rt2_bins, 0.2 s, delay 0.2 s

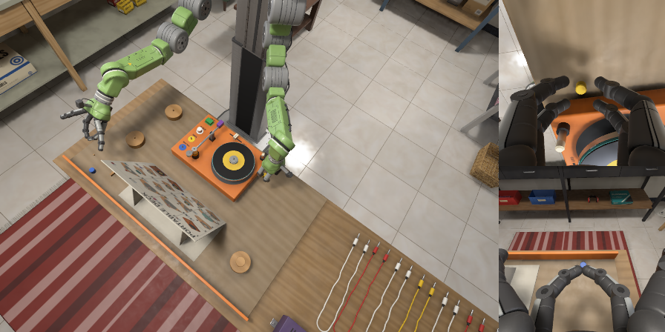R 784 -141 218, 81 1 -58, 2 -100 0, 126, tips 18 -98 131, 18 104 128, -18 7 145, -18 -7 146. L 396 452 80, 0 0 -100, 99 -17 0, 33, tips 19 24 146, 18 -25 147, -18 -25 147, -18 25 147. Base. Camera 873 589 1114, -39 -19 -90, -61 78 10

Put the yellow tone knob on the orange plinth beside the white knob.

0 128 128 128 128 128 128 0 128 128 128 128 128 128 128 128 128 128 128 128 128 128 124 128 128 128 188 128 128 128 128 128 128 128 128 128 128 128 128 128 128 128
